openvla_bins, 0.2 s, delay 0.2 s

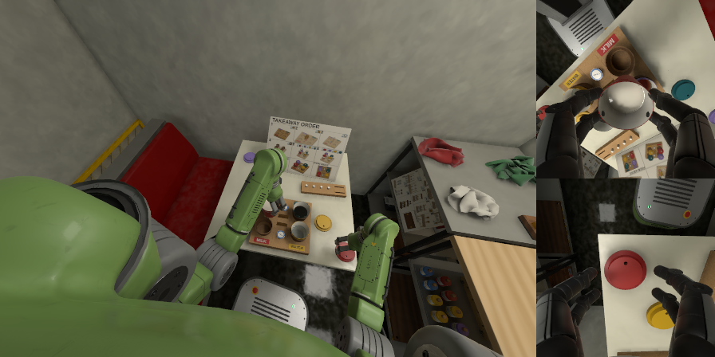R 346 300 756, 0 58 82, -99 -11 8, 79, tips 18 -48 147, 18 48 146, -18 48 147, -18 -48 147. L 8 98 718, 1 57 82, -62 -64 45, 62, tips 19 39 147, 18 -39 147, -18 -39 147, -18 40 147. Base. Camera 854, 0 -58 -82

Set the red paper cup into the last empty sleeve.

128 128 128 128 128 128 161 128 128 128 128 128 128 128 128 128 128 128 128 122 142 134 128 128 128 95 128 128 128 128 128 128 128 128 128 128 128 128 128 128 128
